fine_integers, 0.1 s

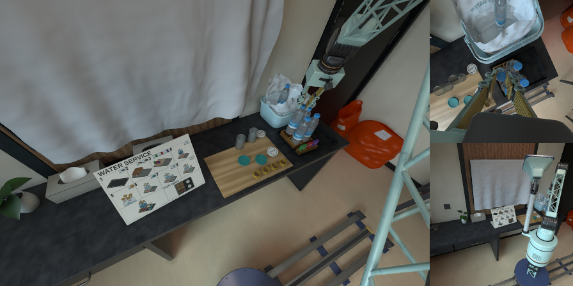R 933 161 265, 23 7 -97, 30 -95 0, 28. Base. Camera 49 246 820, 58 30 -76, 46 -89 0
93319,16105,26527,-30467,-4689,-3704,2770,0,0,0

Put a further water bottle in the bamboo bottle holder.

93391,16148,26604,-30448,-4685,-3715,2332,7,-3,2
